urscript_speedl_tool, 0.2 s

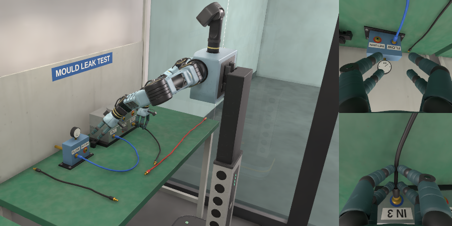R -118 891 1945, -8 100 5, -47 0 -89, 3, tips 19 -8 133, 19 11 133, -19 11 132, -19 -9 133. L -303 741 1505, -64 77 7, -17 -5 -98, 45, tips 18 31 131, 19 -31 131, -19 -31 131, -19 30 131. Base. Camera 948, 2 38 93, 100 -7 0

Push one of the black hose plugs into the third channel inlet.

speedl(in_tool([-0.046, 0.001, 0.005, 0.00, 0.00, 0.00]), a=5) # right
rq_move(255) # right
set_thumb([0.000, 0.000, 0.000]) # right
set_index([0.000, 0.000, 0.000]) # right
set_middle([0.000, 0.000, 0.000]) # right
set_ring([0.000, 0.000, 0.000]) # right
speedl(in_tool([0.002, 0.001, -0.003, 0.00, 0.00, 0.00]), a=5) # left
rq_move(152) # left
set_thumb([0.000, 0.000, 0.000]) # left
set_index([0.000, 0.000, 0.000]) # left
set_middle([0.000, 0.000, 0.000]) # left
set_ring([0.000, 0.000, 0.000]) # left
set_base([0.000, 0.000, 0.00])
